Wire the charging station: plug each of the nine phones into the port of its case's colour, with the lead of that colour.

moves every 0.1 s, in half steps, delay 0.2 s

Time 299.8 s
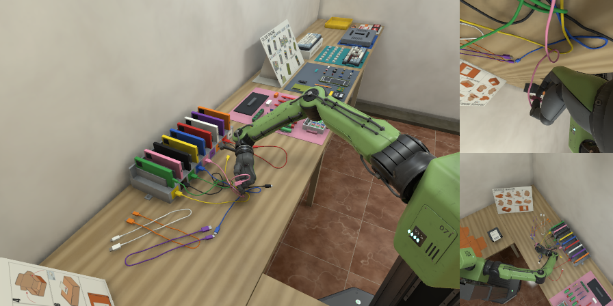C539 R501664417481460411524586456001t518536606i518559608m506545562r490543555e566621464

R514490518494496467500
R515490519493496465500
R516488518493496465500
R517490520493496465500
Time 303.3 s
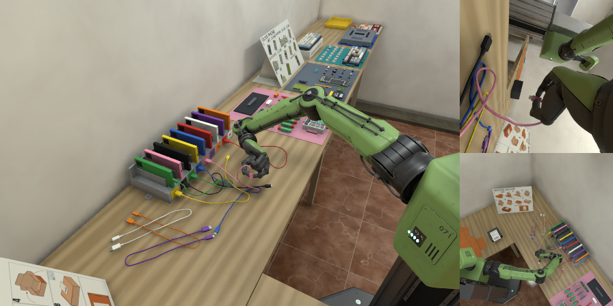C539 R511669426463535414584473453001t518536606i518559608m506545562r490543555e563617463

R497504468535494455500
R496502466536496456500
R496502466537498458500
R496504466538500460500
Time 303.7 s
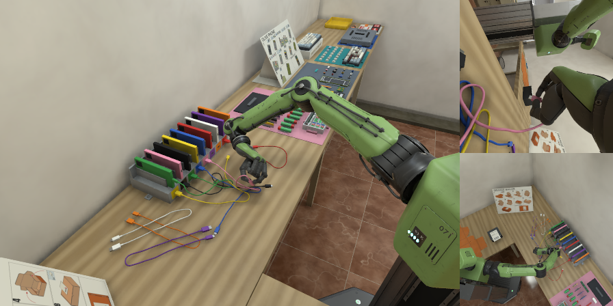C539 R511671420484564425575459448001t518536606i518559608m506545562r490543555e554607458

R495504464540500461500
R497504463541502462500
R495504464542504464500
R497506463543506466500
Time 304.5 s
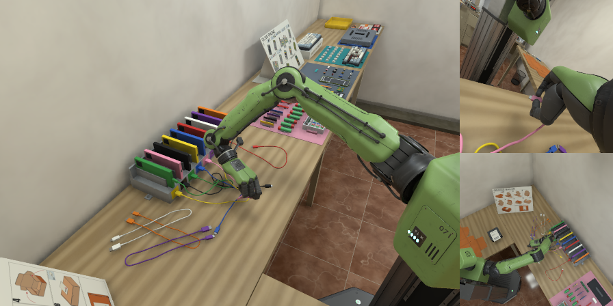C539 R511674406529593478547466419001t518536606i518559608m506545562r490543555e535591438

R498506467542510478500
R498504470538510482500
R499504476531508486500
R500502482524506490500
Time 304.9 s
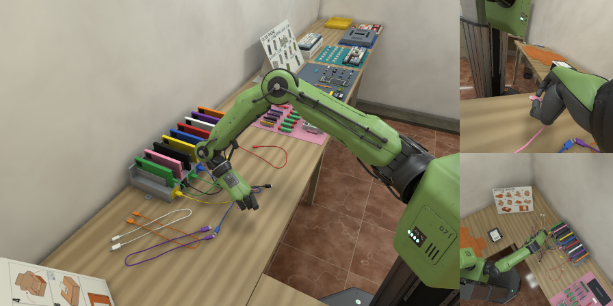C539 R511675400544590504537486408001t518536606i518559608m506545562r490543555e528587425

hold
R499500498
R500500500
hold
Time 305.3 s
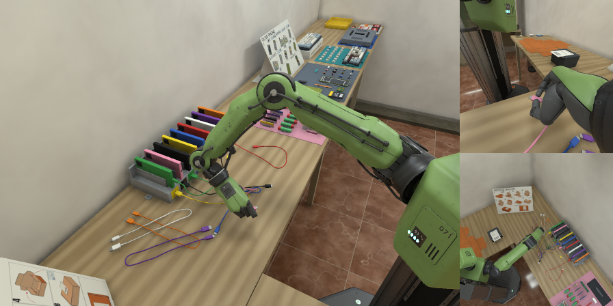C539 R511676398548587512534495406001t518536606i518559608m506545562r490543555e526586420

R502500499500500500500
B500500492
R500500500 B500500479
B500500463
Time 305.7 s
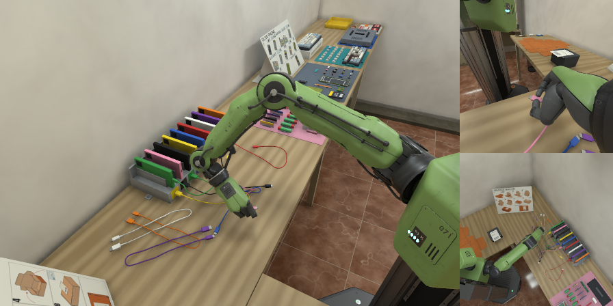C539 R511676398548587512534495406001t518536606i518559608m506545562r490543555e526586421

R501498502500502500500 B500500449
R501500502 B500500437
R501500502 B500500429
R501500502 B500500425
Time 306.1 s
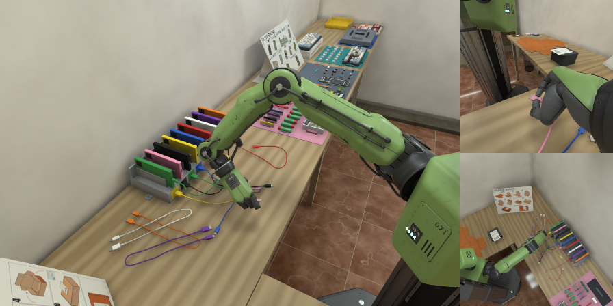C539 R517676411549587507522495403001t518536606i518559608m506545562r490543555e537586434

B500500424
B500500426
B500500431
B500500440
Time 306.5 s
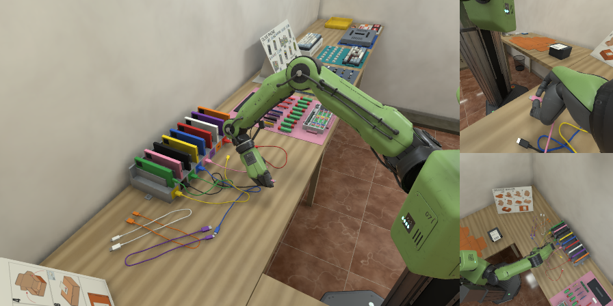C539 R533676433550587496501495400001t518536606i518559608m506545562r490543555e557586451

B500500452
B500500466
B500500481
hold
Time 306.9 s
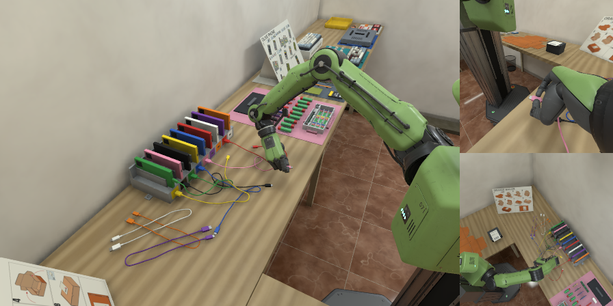C539 R548676447548587488485494401001t518536606i518559608m506545562r490543555e573586460

R498500496
hold
R498498499500498500500
hold
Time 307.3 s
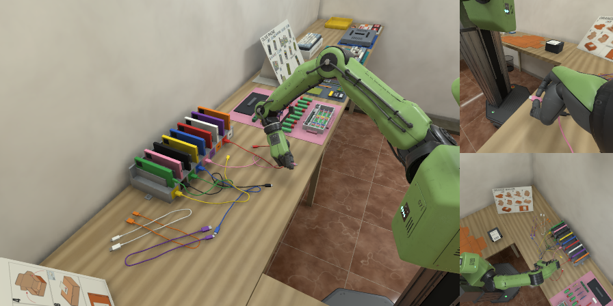C539 R550676449548587487483495402001t518536606i518559608m506545562r490543555e574586461

R500500500
hold
hold
hold
R500504500
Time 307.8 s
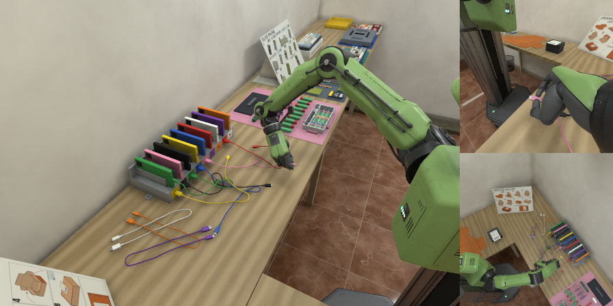C539 R550676449548587487484495402001t518536606i518559608m506545562r490543555e573586461

R500518500e500518500
R500534500e500536500
R498548499e500546500
R498552499e498548499
R498550499e498548499
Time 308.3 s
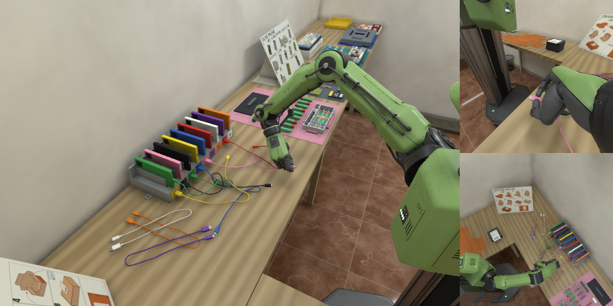C539 R550681449548587487484495402001t518536606i518559608m506545562r490543555e573592461

R498540499e502544501
R498524499e502526501
R500508500
hold
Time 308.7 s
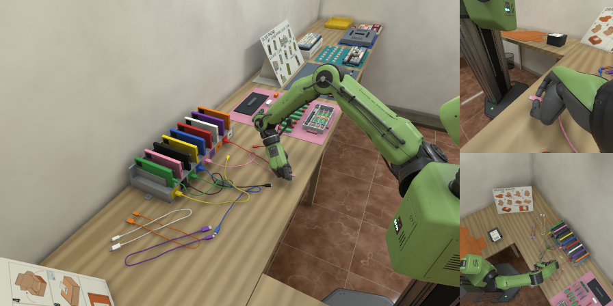C539 R550690449548587487484495401001t518536606i518559608m506545562r490543555e573601461

hold
hold
hold
hold
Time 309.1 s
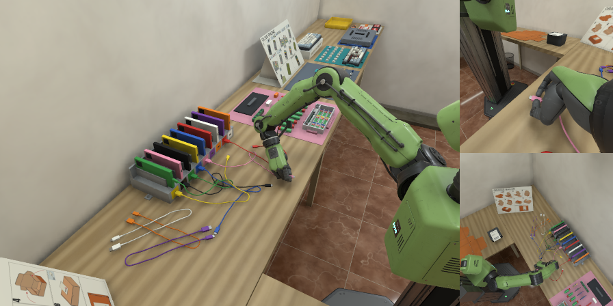C539 R550691449548587487484495402001t518536606i518559608m506545562r490543555e573601461

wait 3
R503514502502502497500
R507526504503506495500
R507530504
R505524503503502499500
R502514501502500501500
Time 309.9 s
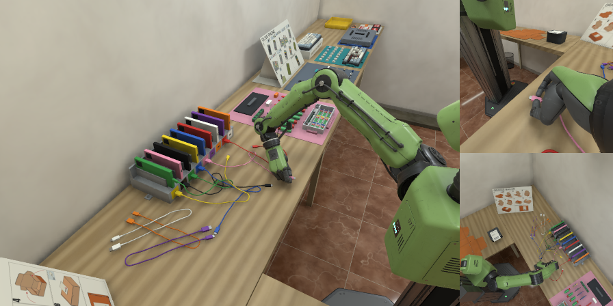C539 R551694449550586487481496402001t518536606i518559608m506545562r490543555e573603461

hold
hold
R500500500
Rt501504498i501496498
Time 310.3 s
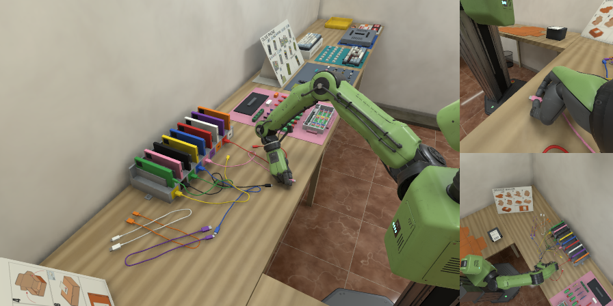C539 R551696450549586488481497402001t517536606i518559608m506545562r490543555e572604461

Rt500501499i500498499
Rt500499500i500501500
Rt500498500i500502500
Rt500496502i499504500
Rt500495502i499505500
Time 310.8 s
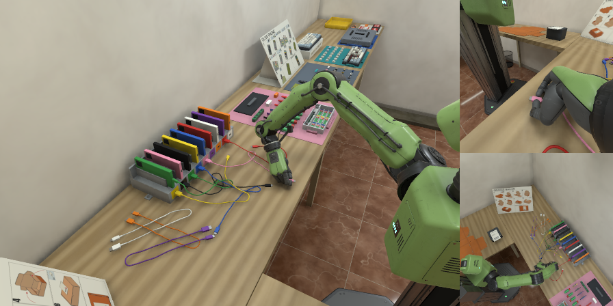C539 R551696450549586488481497402002t517535606i518560608m506545562r490543555e572604461

Rt500494501i499506500m500499505r500498504
Rm500499506r500497506
Rt500497499i500502499m500500506r500497507
Rm500500506r500499506
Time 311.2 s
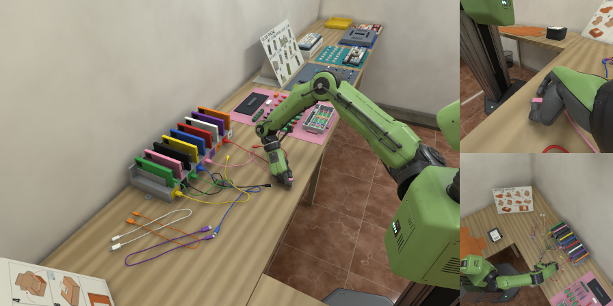C539 R551696450549586488481497402011t517529607i517566608m506544566r490541559e572604461

R498498499m500500506r500500505
R493482500
R484462502
R476442504501498506500
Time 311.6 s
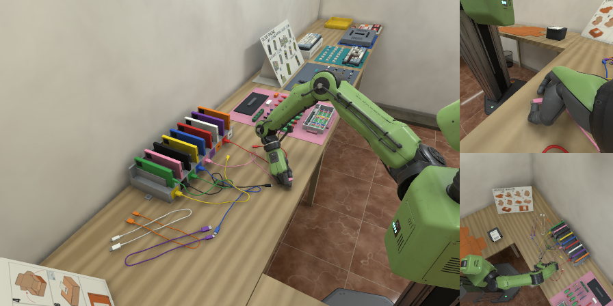C539 R550694450549586488481497402013t517527607i517567607m506544574r490540566e572604461

R471432505501494510500
R479432503497492508500
R493442500494492501500
R500466500
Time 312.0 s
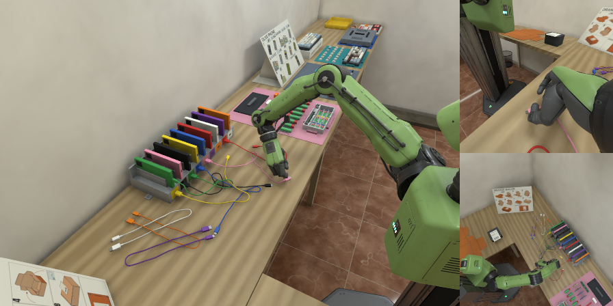C539 R545682451545589489485496401013t517527607i517567607m506544574r490540566e574597459

hold
hold
hold
E492497
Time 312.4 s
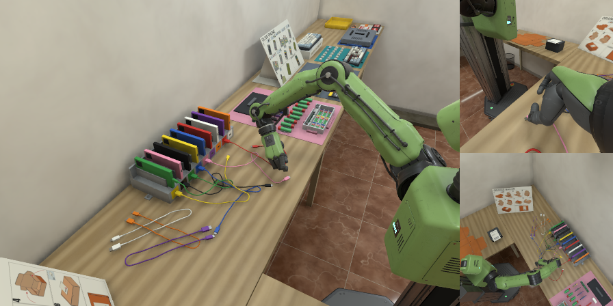C539 R545678451546588489486494401013t517527607i517567607m506544574r490540566e575595459

E468489
E436478
E408469
E398466
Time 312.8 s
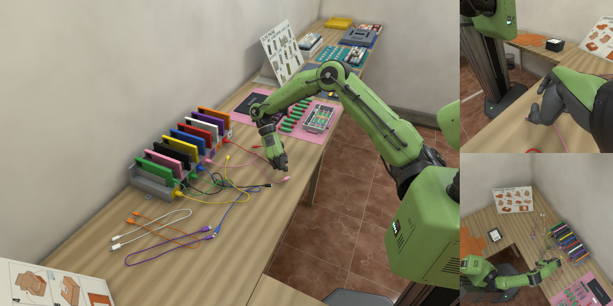C539 R545678451546588489486494401013t517527607i517567607m506544574r490540566e575595459

E410470
E440480
hold
hold
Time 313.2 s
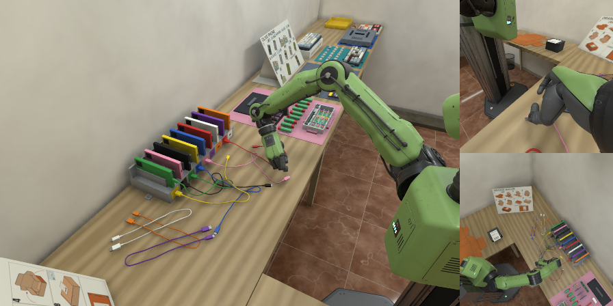C539 R545678451546588489486494401013t517527607i517567607m506544574r490540566e575595459

hold
hold
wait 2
R500498500
R500490500e502492500
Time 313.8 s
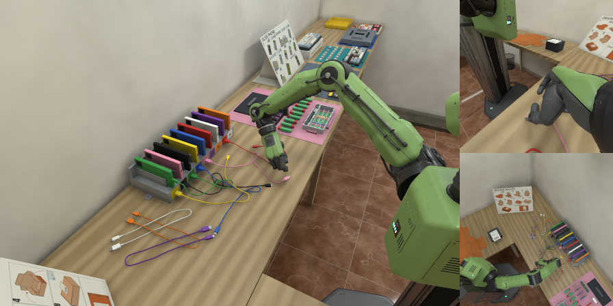C539 R545678451546588489486494401013t517527607i517567607m506544574r490540566e575595459

R500476500e502476500
R500460500e502462500
R502448498e504454500
R502446498e504452500
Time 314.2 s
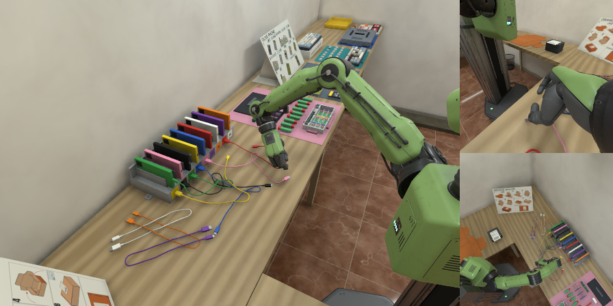C539 R545672451546588489486494401013t517527607i517567607m506544574r490540566e575591459

R500450500e502452500
R500452500e500454500
R500454500e500454500
R502454500e500454500
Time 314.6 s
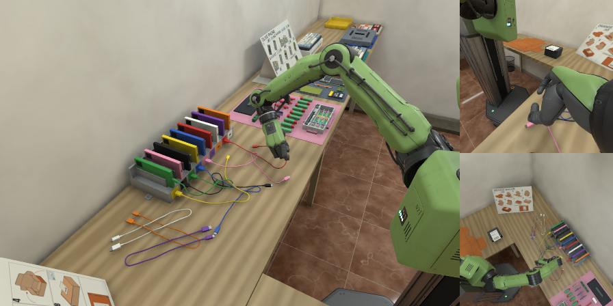C539 R545661451546588488486494401013t517527607i517567607m506544574r490540566e575581458

R502460500e498458502
R500472500e498466502
hold
hold
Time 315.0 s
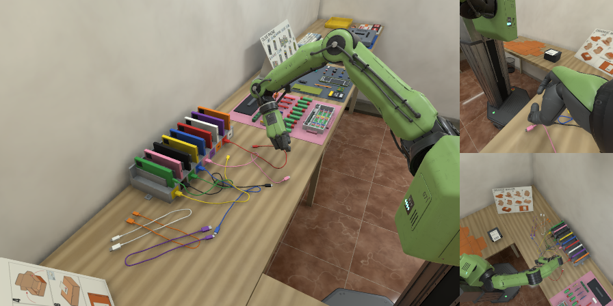C539 R545654451546588488486494401013t517527607i517567607m506544574r490540566e575572459

hold
hold
hold
hold
B500500504
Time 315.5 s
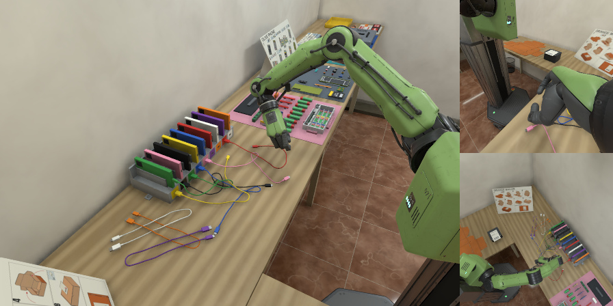C539 R545654451546588489486494401013t517527607i517567607m506544574r490540566e575572459

B500500509
B500500516
B500500522
R500500498 B500500529
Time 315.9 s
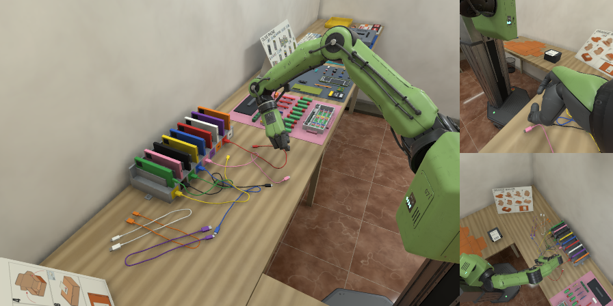C539 R543654449546588490488494401013t517527607i517567607m506544574r490540566e572572457

B500500534
B500500540
B500500545
B500500550
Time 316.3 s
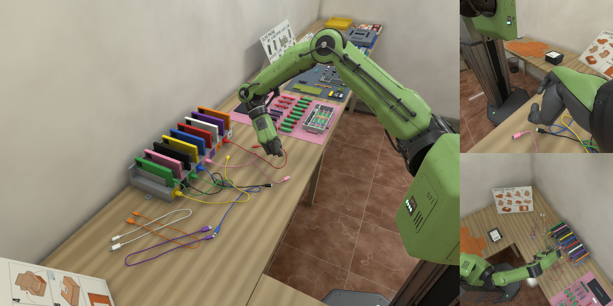C539 R534654441547588494498494400013t517527607i517567607m506544574r490540566e563572452

B500500554
B500500560
B500500565
R499498497 B500500568
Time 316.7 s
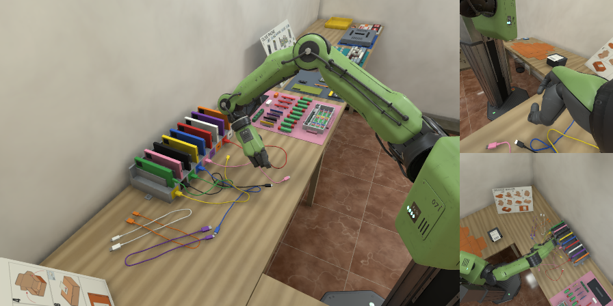C539 R521654425547588501513494401013t517527607i517567607m506544574r490540566e547572441

B500500572
B500500576
R501500498 B500500580
B500500582
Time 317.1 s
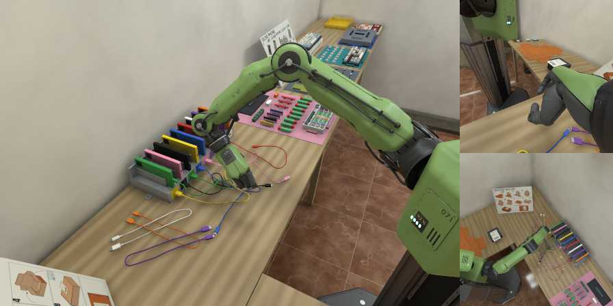C539 R506654399546588513536495407013t517527607i517567607m506544574r490540566e530571423

B500500584
B500500586
B500500588
B500500589
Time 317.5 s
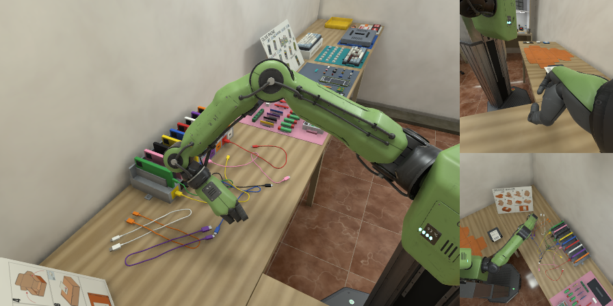C539 R499654372542588522555494417013t517527607i517567607m506544574r490540566e516571398

B500500590
B500500591
B500500591
B500500590
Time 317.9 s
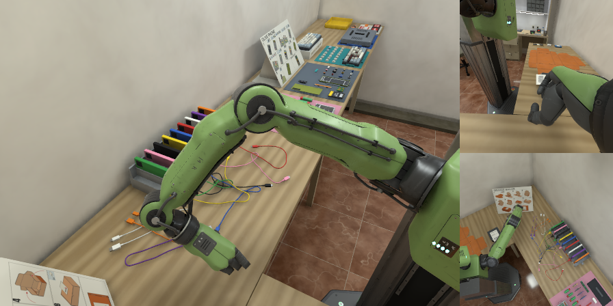C539 R497654339535588532574494433013t517527607i517567607m506544574r490540566e507571368

B500500590
B500500589
B500500586
B500500584
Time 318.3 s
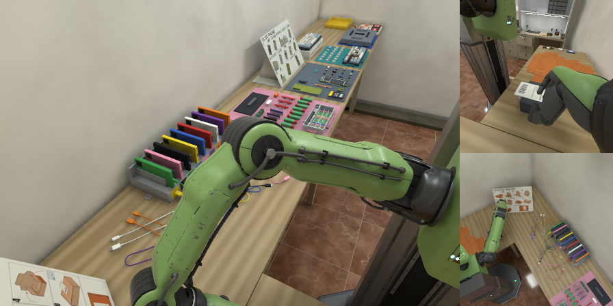C539 R504654306526588540589495455013t517527607i517567607m506544574r490540566e506571337

B500500581
B500500578
B500500575
B500500572
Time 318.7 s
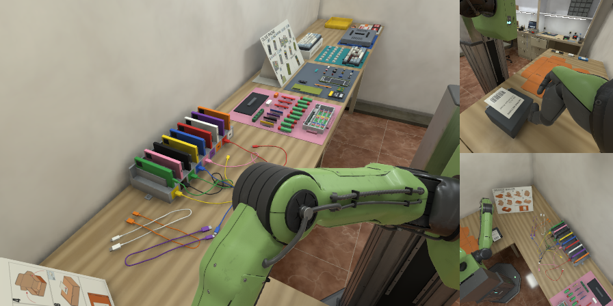C539 R518654279516588545597495477013t517527607i517567607m506544574r490540566e513571309

B500500568
B500500564
B500500559
B500500554
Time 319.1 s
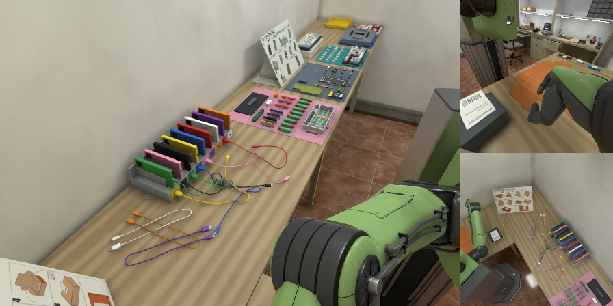C539 R534654259506588547600495496013t517527607i517567607m506544574r490540566e523571287

B500500549
B500500543
B500500538
R498500499 B500500532
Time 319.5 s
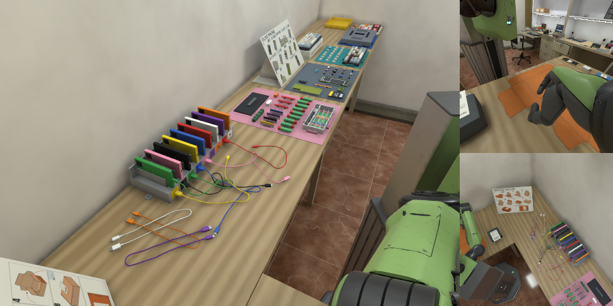C539 R548654246500588547599495511013t517527607i517567607m506544574r490540566e533571273

B500500527
B500500521
B500500515
R499500502 B500500508
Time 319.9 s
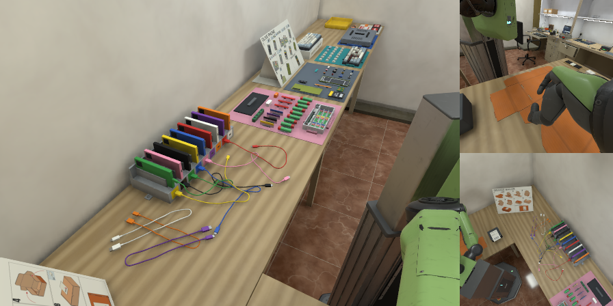C539 R556654240496588547598495519013t517527607i517567607m506544574r490540566e540572266

B499500502
B494500496
B487500491
B478500485
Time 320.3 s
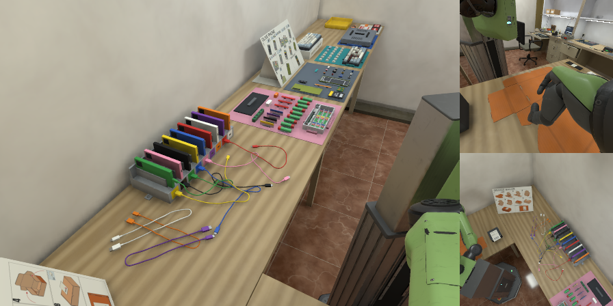C539 R558655240495588547598494520013t517527607i517567607m506544574r490540566e540572265

B470501480
B462501475
B455501472
B449501469
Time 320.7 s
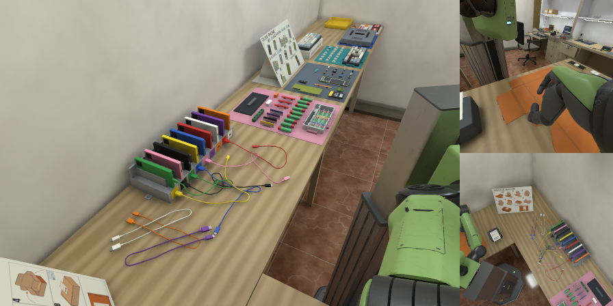C539 R550655255498588548599494515013t517527607i517567607m506544574r490540566e535572282

B443502464
B438502460
B433503458
B430503456
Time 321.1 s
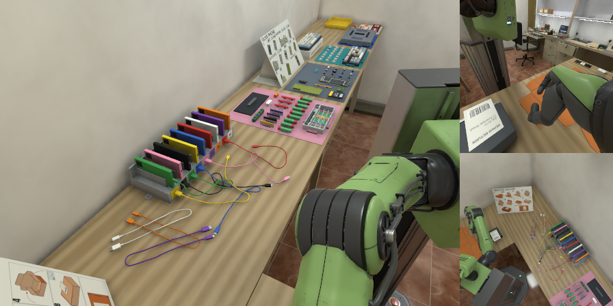C539 R540655286503588548600494505013t517527607i517567607m506544574r490540566e526572314

B427503454
B425503454
B425504453
B426504453
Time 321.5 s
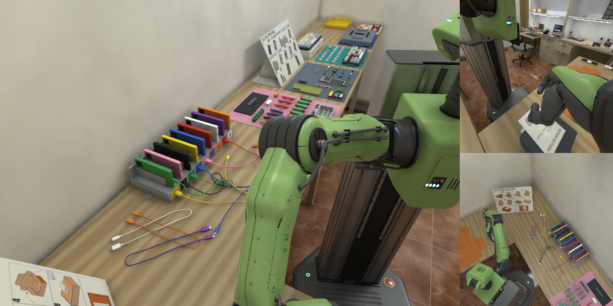C539 R530654328509588547599494492013t517527607i517567607m506544574r490540566e521572357

R500500500 B427503455
B428503457
B431503457
B435503459
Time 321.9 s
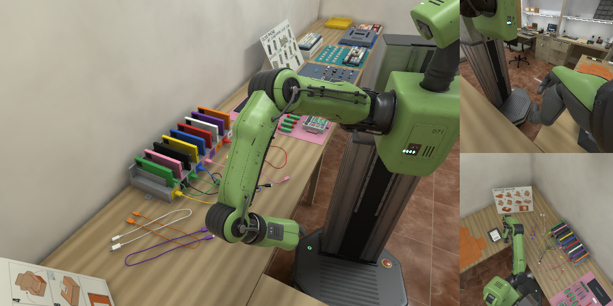C539 R526655377516588545597494477013t517527607i517567607m506544574r490540566e520572402

B440503463
B445502467
B451502471
B458501475
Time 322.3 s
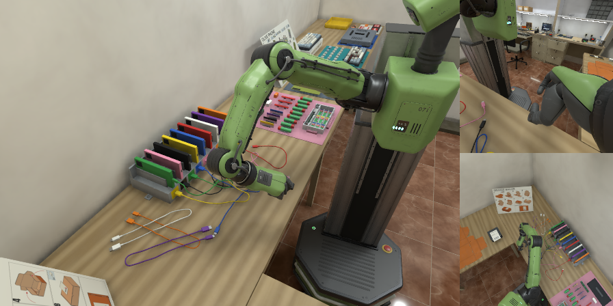C539 R527654409520588543594494467013t517527607i517567607m506544574r490540566e525572439

B466501478
B473501484
R501500496 B481501488
B490501494
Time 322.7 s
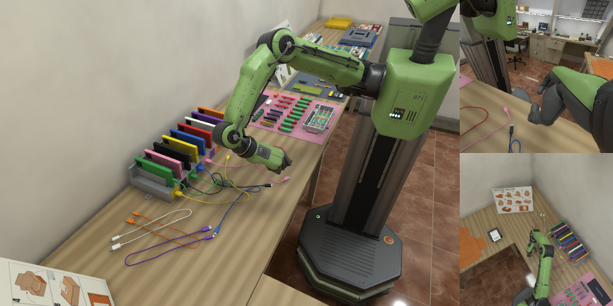C539 R530654432523588541592494461013t517527607i517567607m506544574r490540566e530572461

hold
hold
hold
hold
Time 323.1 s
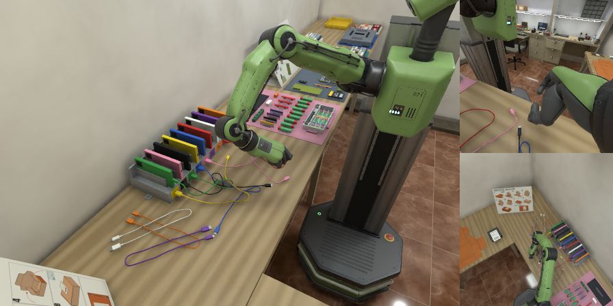C539 R531654433523588541592494461013t517527607i517567607m506544574r490540566e531572464

hold
hold
hold
hold
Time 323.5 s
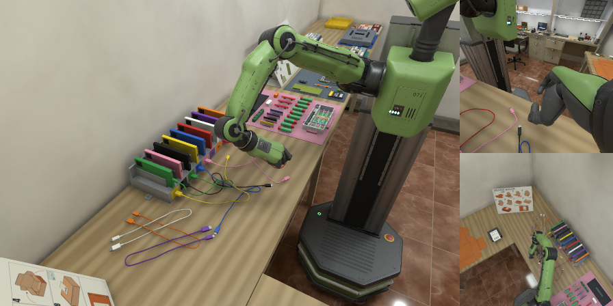C539 R531654433523588541592494460013t517527607i517567607m506544574r490540566e531572464

hold
R506518507500506500500 B500500500
R509540514498514498500
R513562522498520498500
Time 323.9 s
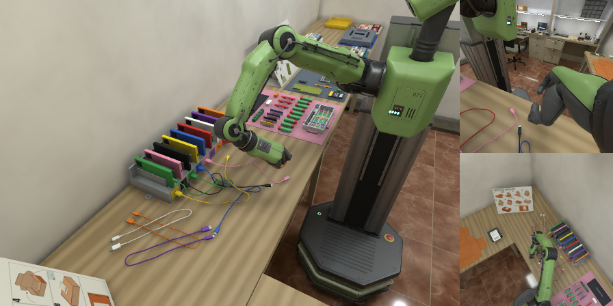C539 R531655434524588541591494459013t517527607i517567607m506544574r490540566e530572464

R516576527498526498500
R519586531500530500500
R522590532500534500500
R521582530500532502500
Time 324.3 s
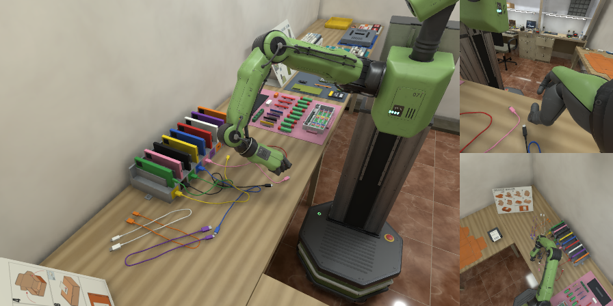C539 R535670439532588535582493444013t517527607i517567607m506544574r490540566e525579473

R518572527500528502500
R515556519501522504500
R511542514501518504500
R506522507
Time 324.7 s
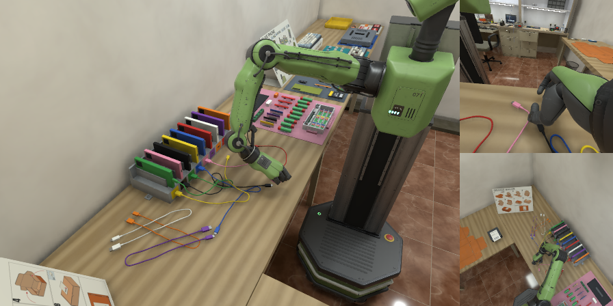C539 R539687445537588528568495427013t517527607i517567607m506544574r490540566e522588482

R503508503500504500500
hold
R500500498
hold
